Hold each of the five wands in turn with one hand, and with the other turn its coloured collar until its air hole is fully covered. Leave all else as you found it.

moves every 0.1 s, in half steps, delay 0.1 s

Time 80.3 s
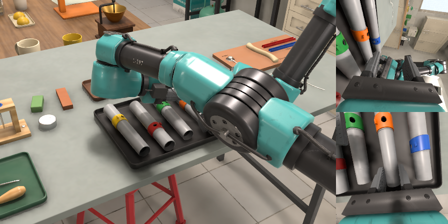C535 R531647451473585545586500551031 L516622462591523534524403501056

R501502503500500500500
hold
hold
R500496500
R500490500
R500476500
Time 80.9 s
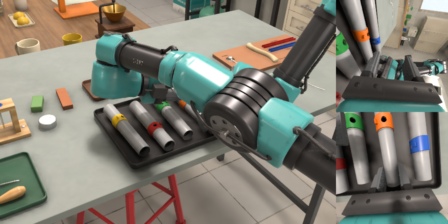C535 R531647452473585544586500552031 L516622462591523534524403501056

R500464500
R502456495501500503500
R507454490503498503500
R514456484506496507500
R518460479506494511500
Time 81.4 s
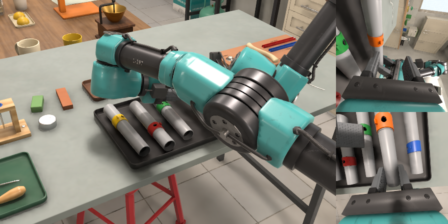C535 R532636450471584545585501553031 L516622462591523534524403501056

R518466475505494513500
R517472477504496511500
R514480484504496506500
R509488491503498503500
R502494496501500503500 L499500502499500502500
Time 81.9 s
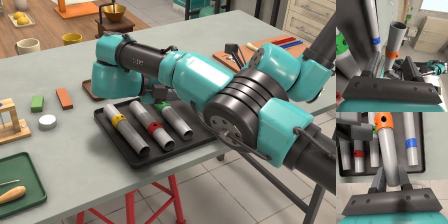C535 R537629445461579547582506557031 L516622462591523534524403501056

hold
L500500500
hold
L502500501
L509500504
L521500507
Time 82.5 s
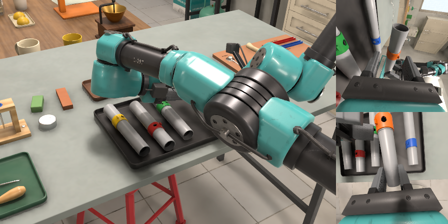C535 R537628444461579548582507557031 L516622462591524534525403501056

L535502511
L541506516
L536508514502500501500
L528508510502500501460
L517504505500500500460
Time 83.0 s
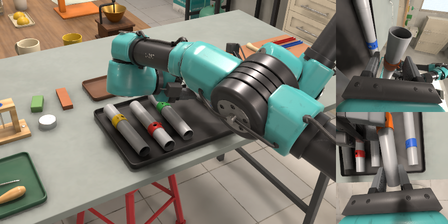C535 R537628444461579548582507557031 L525624465591524534525403500056

L507502503500500500460
L500500500500500500460
L500498500500500500464
hold
hold
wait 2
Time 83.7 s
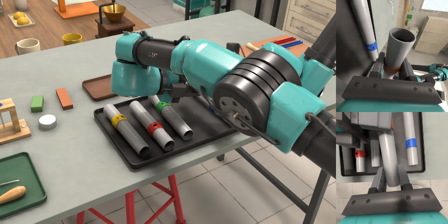C535 R537628444461579548582507556031 L527624466591524534525403500035

L500500500494500508500
L498502499487498519500
L498502499482496525500
L498504499479496528500
L498502499478496530500
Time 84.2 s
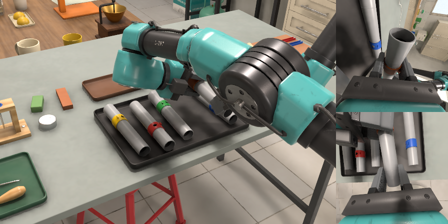C535 R537628444460578548582507556031 L527624466585540533539408510035

L496502498478494530500
L496502498478494530500
L498500499477496532500
L498500499478496530500
R503502499498498499500 L496500498480494531500
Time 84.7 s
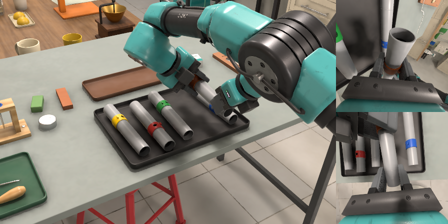C535 R537628444461578549582507556031 L527625466568569526563428529035

L496500498478494530500
L496500500478496530500
R500504500 L496498500482496527500
L496498498486496522500
R501504498 L498498499489498515500
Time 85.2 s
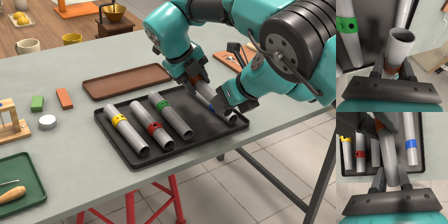C535 R537628445460578548582507557031 L525626465545588515577453544035

L500498500491498509500
hold
hold
L500496500499500502500
hold
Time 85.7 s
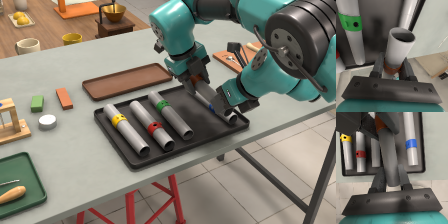C535 R537628444459578548582508557031 L525626465540591511579460546035

L500500500500500500500
hold
hold
hold
L500498500500500500521
hold
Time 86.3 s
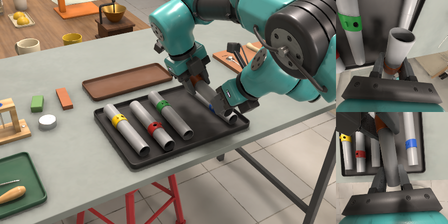C535 R537628444460578548582507557031 L525626465540591511579460546035

hold
hold
hold
L498494499
L494484499497500501500
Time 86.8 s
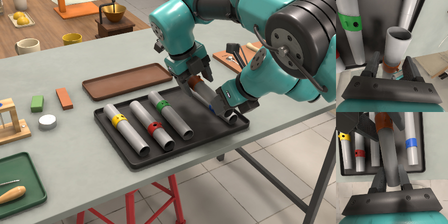C535 R537628444460579547582507557031 L525626465540591511579460546056

R498502504 L486470496
R495508507499502497500 L481460494500500500500
R490518513497504492500 L474462491505500493500
R482524521496504489500 L473472488508500486500
R481532524494506489500 L471490483513502480500
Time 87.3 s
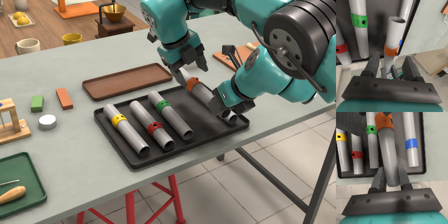C535 R535631447464581547583505555031 L521617463543590513578457545056

R481534522494506489500 L469502480518504475500
R486534518497504492500 L467512477518502469500
R490534513498504495500 L469514475519502467500
R495532507 L467514475521502468500
R499528502 L467512477521502468500
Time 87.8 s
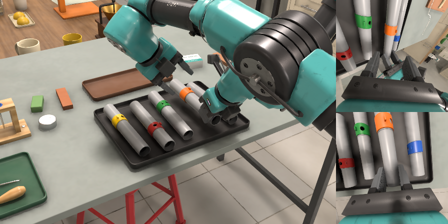C535 R531640451473585545586500552031 L512619457564572525564431534056

R500526500 L467514477519504467500
R500522500 L468514477519504467500
R500516500 L470512478517502471500
R500514500 L476508481515502476500
R500510500 L484506486512502483500
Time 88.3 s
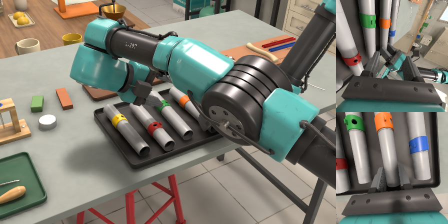C535 R531646452473585545586500551031 L503622451582546534542411518056

R500506500500500500514 L490504493507500488500
L495502496
L498502499
hold
hold
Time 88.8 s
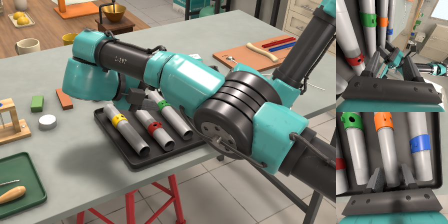C535 R531647452473585545586500552045 L501622450585538536536408514056

R500500500 L500500500
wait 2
R500492500
R500482500
R500468500
R496458498
R487456494
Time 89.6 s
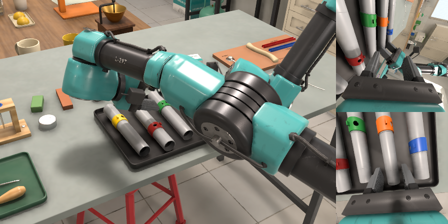C535 R531644452473585545586500551045 L501622450585538535536408514056

R474462491500502500503
R458476486500504500500
R447486481501504498500
R447494481499504497500
R452498481498504499500
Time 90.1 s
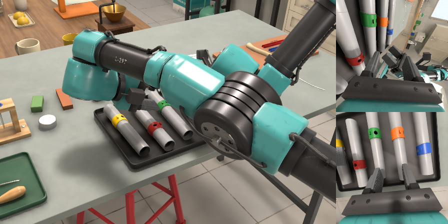C535 R523635449474585545587500550048 L501622450585538535536408514056

R466500487
R480500491
R490498498
hold
hold
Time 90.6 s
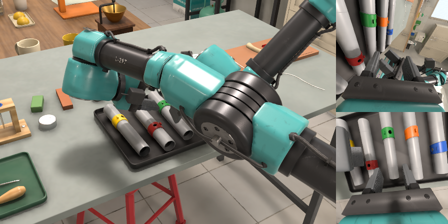C535 R514635445476586545588500548048 L501622450585538535536408514056

hold
R499512502502502501500
R499526502
R499540502
R500546500
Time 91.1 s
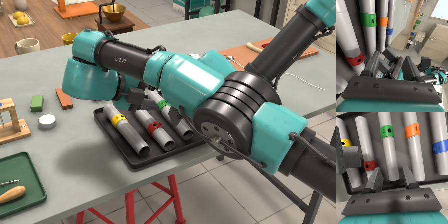C535 R514638446476585546588500547048 L501622450585538535536408514056

R500542500
R500532500500500500460
R500520500500500500460
R500508500500500500460
R500502500499500502464
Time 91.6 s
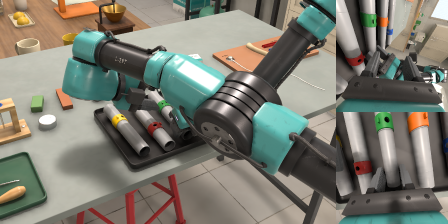C535 R514647446476585546588500547032 L501622450585538535536408514056

hold
hold
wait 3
R500496500
R500488500
R500474500
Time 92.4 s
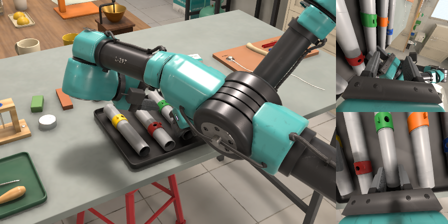C535 R514647446475586546588500547031 L501622450585538535536408514056

R500464500
R507458494503498499500 L502500501
R515460487504496500500 L503502503
R524462476507492503500 L507502505
R532468466507488503500 L510502507
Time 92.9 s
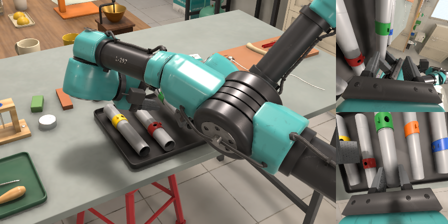C535 R516637444474584547587500549031 L502623450585538535536408514056

R535474465507486503500 L512502507502502501500
R533480469507488503500 L509504509
R524486476505492502500 L507502505
R515492485502494501500 L504500502
hold
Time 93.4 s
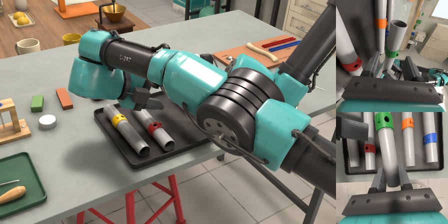C535 R524631436466580549581499558031 L504623452586538535536408513056

hold
hold
L508504506
L521510512
L533514515
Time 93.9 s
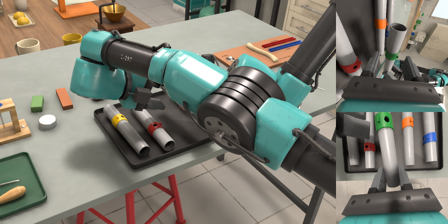C535 R525631435466581549581499559031 L506624453586538535536408513056

L537516514
L536514514
L528512510500500500460
L515506506502500501460
L505502502502500501460
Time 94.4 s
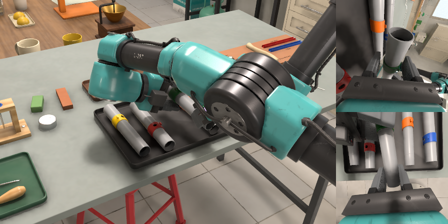C535 R525631435466581549581499559031 L514627456586538535536407513048

L502500501500500500460
L502500501500500500464
hold
hold
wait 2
L500500500494500508500
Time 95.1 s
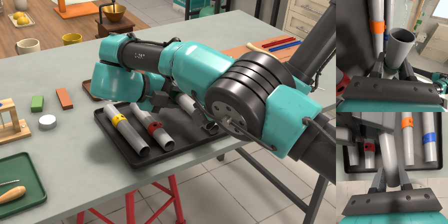C535 R525631435466580549581499558031 L515628457585538535536408512035

L498502499486498516500
L498502499481496522500
L498502499479496528500
L498500499477496532500
L498502499478496530500
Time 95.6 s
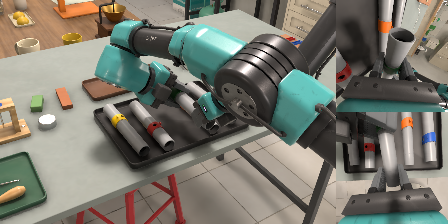C535 R525631435466580549581499558031 L514628456575559531553419526035

L498502499478496530500
L496502498476496529500
L496500498478494530500
L498500499478494530500
L498498499477496532500
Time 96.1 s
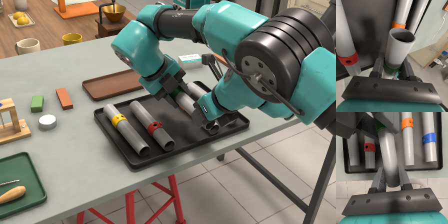C535 R525631435466580549581499558031 L514629456554582519571444543035

L498498499478496530500
L498498499481494524500
R501502498498498499500 L498498499484496521500
L500498500488496517500
L499498502491498509500
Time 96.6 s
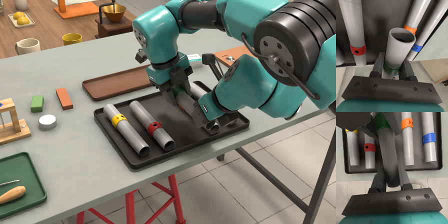C535 R525630435466580550581499558031 L513630455531595504580471553035

R498504499 L499498502496498505500
hold
hold
hold
L500500500500500500500
hold
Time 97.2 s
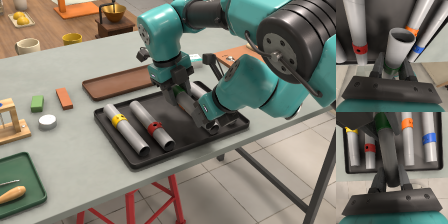C535 R525630435465580549581500558031 L513630455528596503581475553035

hold
hold
L500498500500500500521
hold
hold
hold
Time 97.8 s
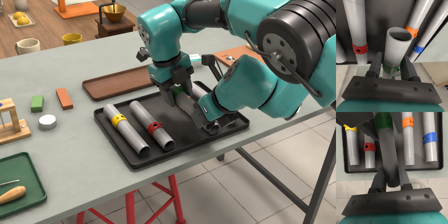C535 R525631435466580549581499559031 L513630455528596503581475553050

hold
L500496500
L497488501497498501500
L493474501
L487462499
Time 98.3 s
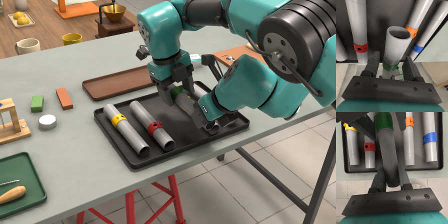C535 R525631435466580549581499559031 L512628455528596502580476554056

R497500503500502500500 L483456490500498496500
R491504509498504499500 L475454482501494494500
R480512520496508498500 L464456469500490489500
R470518528495510498500 L457458455499488482500
R466522533493512497500 L449462442498486479500
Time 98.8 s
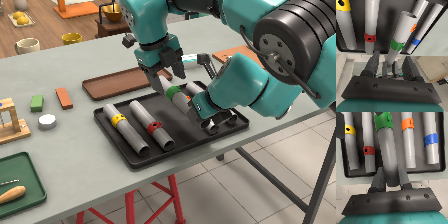C535 R522633438469582548583499555031 L505616450534594504576470558056

R465524535493512497500 L445462436499482478500
R470528528495510498500 L445464436499482478500
R480530520496508498500 L446464439501482478500
R489528510 L454468445500484480500
R497528503 L461474454499488482500
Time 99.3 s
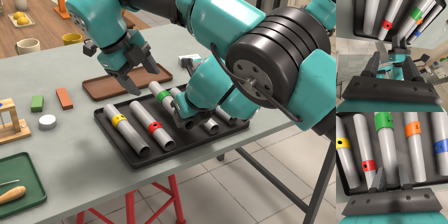C535 R514640446475585546588500547031 L491605433551585511558457569056

R500526500 L474484471499492487500
R500524500 L483490479500494491500
R500518500 L491494490
R500514500
R500508500
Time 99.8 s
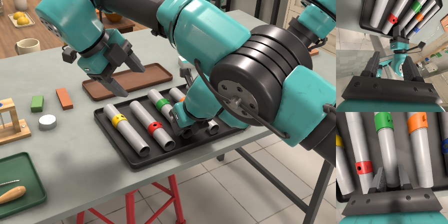C535 R514646446475585546588500547031 L485602427558581513550452572056

R500506500500500500514
hold
hold
hold
hold
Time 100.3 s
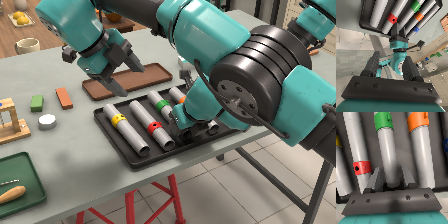C535 R514647446475585546588500547045 L485602427558581513550452572056

hold
R500492500
R500482500
R500466500
R499456497498502499500
R492456488493500497500
R484466477488498493503
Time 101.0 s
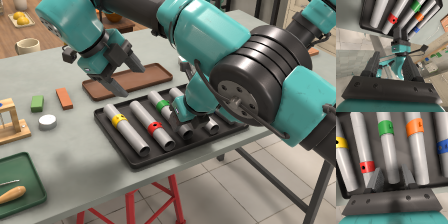C535 R514641446476585546588500547045 L485602427558581513550452572056

R474478465481500489500
R468490453477500488500
R467498451475498487500
R471502457477498488500
R479502469484498491500
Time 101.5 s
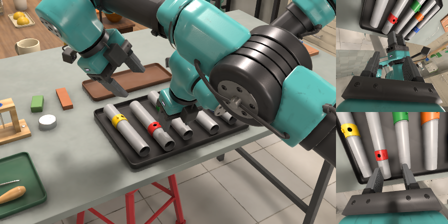C535 R507635436484594529588500548048 L485602427558581513550452572056

R487500479491498496500
R493500490495500498500
R499500497
hold
hold
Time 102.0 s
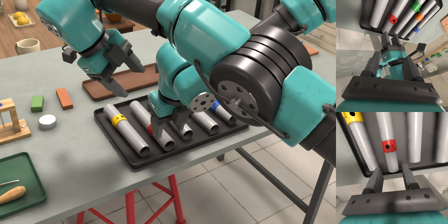C535 R504636431488597521587500549048 L485602427558581513550452572056

R498512504
R498526504
R499540502
R500548500502502501500
R500544500
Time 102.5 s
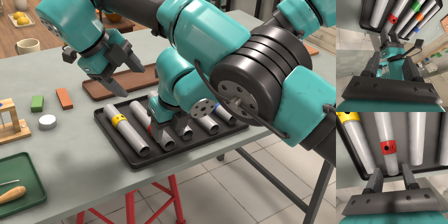C535 R504641431488597521587500549048 L485602427558581513550452572056

R500532500500500500460
R500520500500498500460
R500510500500500500460
R500502500500500500465
hold
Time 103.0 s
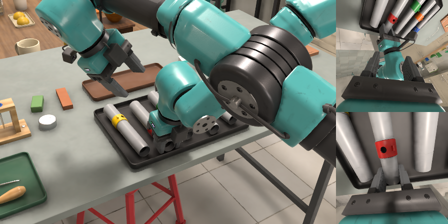C535 R504648431488597522588500548032 L485602427558581513550452572056

hold
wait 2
R500494500
R500486500
R499474502
R500464500
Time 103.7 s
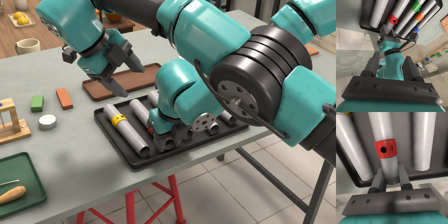C535 R504646431488597521587500548031 L485602427558581513550452572056

R499456497497498503500
R497452492492496508500
R492450488486492511500
R490452483482486516500
R491450481478484521500
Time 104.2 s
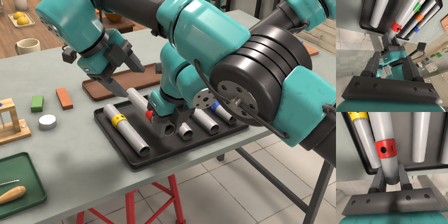C535 R503634429481597513585510552031 L485602427558581513550452572056

R490450478475484522500
R490452478473484521500
R490452478473484521500
R490450478475484522500
R490450478476484520500
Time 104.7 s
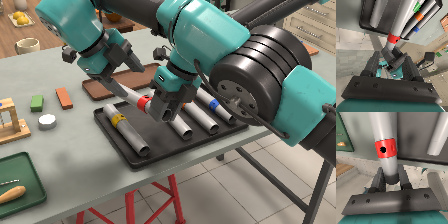C535 R500621423461591486571539559031 L485602427558581513550452572056

R493456482477484518500
R494462484479486517500
R496474489486490511500
R498484495490494507500
R499492497
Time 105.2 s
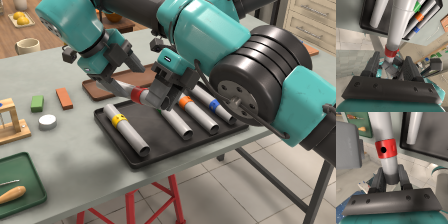C535 R499611419452581466557558558031 L485602427558581513550452572056

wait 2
R500500500
L502500501
L508510501
L514522504499500502500
L522532505
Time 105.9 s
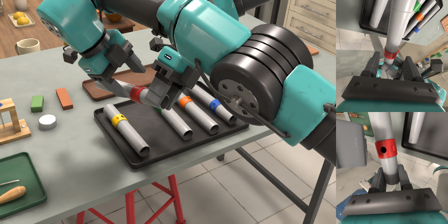C535 R498610419451580465556560557031 L486602427558581513550452572056

L525538507
L522534505
L518526504502502501460
L512514503502502501460
L504506502500500500460
